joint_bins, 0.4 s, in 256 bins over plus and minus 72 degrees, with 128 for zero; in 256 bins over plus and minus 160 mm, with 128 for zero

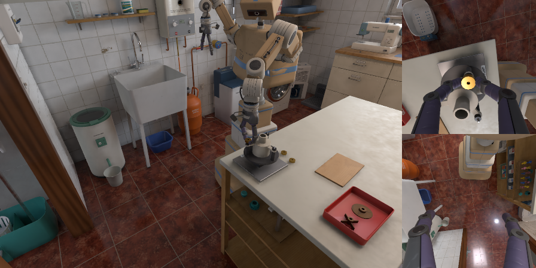R joints 148 0 -109 81 -84 58 75, 337 -83 387, 0 0 -100, 0 100 0, 126, tips 0 -74 146, 0 74 147. L joints -51 147 -6 72 -22 48 -137, 431 549 150, 0 0 -100, 1 -100 0, 21, tips 0 18 146, 0 -19 146. Torso joints 517. Base. Camera 898 1208 702, -30 -78 -55, -92 39 -5

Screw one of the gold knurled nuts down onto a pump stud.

128 128 128 128 128 128 128 255 128 128 128 128 128 128 127 124 138 125 112 126 169 63 128 138 130 128 115 131 128 128 128 128
